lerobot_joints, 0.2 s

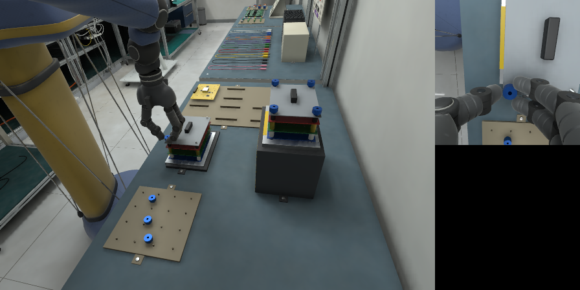R joints 76 72 -111 130 -66 -25 162, 436 -407 107, 0 0 -100, 95 -32 0, 13, tips 0 -19 176, 15 16 178, -15 17 177. Torso joints 897. Base. Camera 570 -1029 538, 3 78 -62, 99 -10 -7
{"j1.pos": 76.3, "j2.pos": 72.1, "j3.pos": -110.8, "j4.pos": 130.3, "j5.pos": -65.8, "j6.pos": -24.8, "j7.pos": 162.4, "grip.pos": 8, "thumb_x.pos": 0.0, "thumb_y.pos": -18.6, "thumb_z.pos": 176.2, "index_x.pos": 15.2, "index_y.pos": 16.5, "index_z.pos": 178.0, "middle_x.pos": -15.2, "middle_y.pos": 16.9, "middle_z.pos": 177.4, "t1.pos": 897.5, "forward.pos": 0.0, "left.pos": 0.0, "turn_left.pos": 0.0}

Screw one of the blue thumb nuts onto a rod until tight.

{"j1.pos": 76.6, "j2.pos": 72.3, "j3.pos": -111.1, "j4.pos": 130.4, "j5.pos": -65.6, "j6.pos": -24.9, "j7.pos": 145.0, "grip.pos": 9, "thumb_x.pos": 0.0, "thumb_y.pos": -18.1, "thumb_z.pos": 176.0, "index_x.pos": 15.2, "index_y.pos": 17.6, "index_z.pos": 177.9, "middle_x.pos": -15.2, "middle_y.pos": 16.9, "middle_z.pos": 177.3, "t1.pos": 897.5, "forward.pos": 0.0, "left.pos": 0.0, "turn_left.pos": 0.0}
